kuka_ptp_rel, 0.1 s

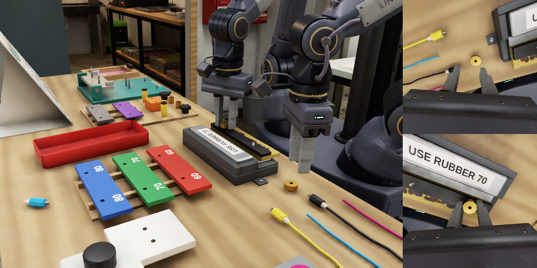R joints -81 34 -64 116 13 56 163, 341 -73 923, -1 0 -100, 48 -88 0, 24. L joints -47 9 -33 122 -18 58 2, 334 173 931, 0 0 -100, -39 -92 0, 38. Torso joints 446. Base. Camera 786 613 1243, -44 -80 -40, -88 48 1

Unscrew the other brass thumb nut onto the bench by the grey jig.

R: PTP_REL {A1 0.14, A2 0.05, A3 0.29, A4 -0.08, A5 -0.07, A6 -0.01, A7 -5.61}
R: GRIP(0.0)
L: PTP_REL {A1 0.60, A2 -0.68, A3 0.42, A4 -0.15, A5 -0.33, A6 0.69, A7 -5.18}
